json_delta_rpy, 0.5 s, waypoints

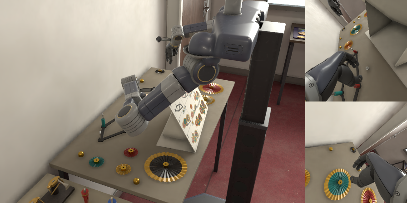R 446 -481 1004, 0 1 -100, 54 -84 -1, 27, tips 15 26 124, 24 68 125, 6 68 125, -10 40 66, -21 39 59. L 416 -2 923, 0 0 -100, -19 98 1, 33, tips 15 -23 124, 24 -71 125, 6 -71 125, -10 -40 66, -21 -39 60. Base. Camera -148 1169 1735, 34 -79 -50, -92 -39 0

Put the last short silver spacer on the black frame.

{"right": {"position": {"x": 0.1, "y": 0.2, "z": -0.3}, "rotation": {"roll": -0.1, "pitch": 0.0, "yaw": 0.0}, "grip": 0.29, "thumb": {"thumb_x": 0.2, "thumb_y": 0.1, "thumb_z": 0.0}, "index": {"index_x": 0.0, "index_y": -0.2, "index_z": 0.0}, "middle": {"middle_x": 0.0, "middle_y": -0.6, "middle_z": 0.0}, "ring": {"ring_x": -0.1, "ring_y": 0.0, "ring_z": -0.8}, "little": {"little_x": 0.6, "little_y": 0.2, "little_z": -0.5}}, "left": {"position": {"x": -2.2, "y": -34.8, "z": -47.8}, "rotation": {"roll": -0.2, "pitch": -0.1, "yaw": -10.0}, "thumb": {"thumb_x": 0.1, "thumb_y": -0.3, "thumb_z": 0.5}, "index": {"index_x": -0.3, "index_y": -0.1, "index_z": 0.0}, "middle": {"middle_x": 0.0, "middle_y": -0.1, "middle_z": 0.0}, "ring": {"ring_x": -0.2, "ring_y": 0.1, "ring_z": 0.6}, "little": {"little_x": 0.5, "little_y": 0.1, "little_z": 0.1}}}
